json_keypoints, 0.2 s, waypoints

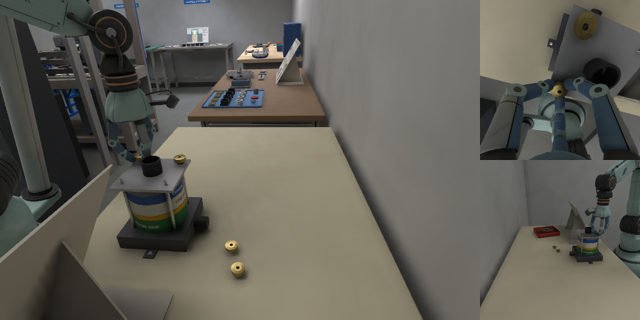R 252 104 166, 0 -1 -100, -30 -95 1, 19, tips 0 -18 145, 15 7 145, -15 9 145. Base. Camera 500 -430 431, -4 88 -47, 100 2 -5
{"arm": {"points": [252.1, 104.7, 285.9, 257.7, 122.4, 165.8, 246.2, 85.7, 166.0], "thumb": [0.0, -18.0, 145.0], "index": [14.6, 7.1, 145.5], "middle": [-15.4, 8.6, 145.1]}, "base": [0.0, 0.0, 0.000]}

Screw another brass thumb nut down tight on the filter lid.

{"arm": {"points": [251.8, 102.8, 284.8, 260.4, 111.1, 164.8, 242.1, 95.0, 164.9], "thumb": [0.0, 2.5, 133.7], "index": [-11.8, -5.4, 127.3], "middle": [8.6, -7.1, 129.0]}, "base": [0.1, -0.4, 0.000]}
